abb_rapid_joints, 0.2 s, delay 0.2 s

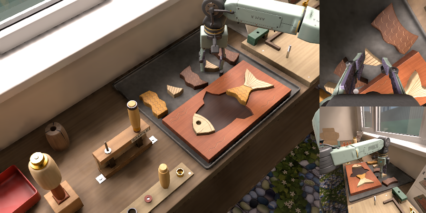R joints 36 95 -88 86 -85 92 -110, 795 68 33, 0 0 -100, -34 -94 0, 50. Torso joints 548. Base. Camera -25 446 876, 63 -14 -76, -29 -95 -7
MoveAbsJ [36.3,95.2,-87.9,85.8,-84.9,92.5,-110.4], vmax, fine, tool0;
g_MoveTo 50.2;
Set_torso [548.1];
Set_base [0.0,0.0,0.0];

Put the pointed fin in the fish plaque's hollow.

MoveAbsJ [36.5,97.3,-85.3,86.8,-82.9,95.0,-102.7], vmax, fine, tool0;
g_MoveTo 44.4;
Set_base [-0.1,0.0,0.0];
